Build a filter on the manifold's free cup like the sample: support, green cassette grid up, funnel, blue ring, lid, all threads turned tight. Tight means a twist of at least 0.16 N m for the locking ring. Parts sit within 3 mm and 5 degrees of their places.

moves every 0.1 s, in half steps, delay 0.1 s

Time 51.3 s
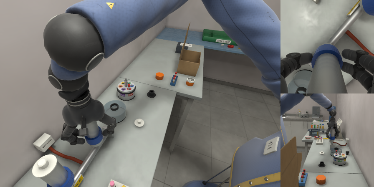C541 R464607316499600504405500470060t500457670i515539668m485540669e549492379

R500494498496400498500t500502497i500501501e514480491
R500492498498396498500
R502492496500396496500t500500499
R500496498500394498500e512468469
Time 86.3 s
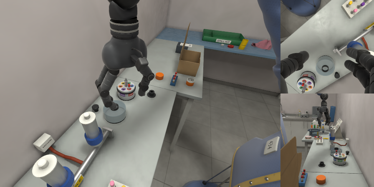C541 R496568327499600500412499453080t500448676i515550678m485551678e586468391

hold
hold
hold
hold
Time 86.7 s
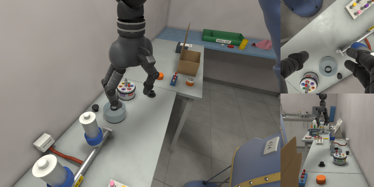C541 R498567328500600500412500453080t500448676i515550678m485551678e588468393

hold
hold
hold
hold
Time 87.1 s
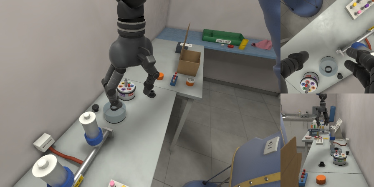C541 R498567328500600500412500453080t500448676i515550678m485551678e588468393

hold
hold
hold
hold
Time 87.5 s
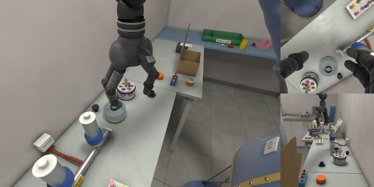C541 R498567328500600500412500453080t500448676i515550678m485551678e588468393

done
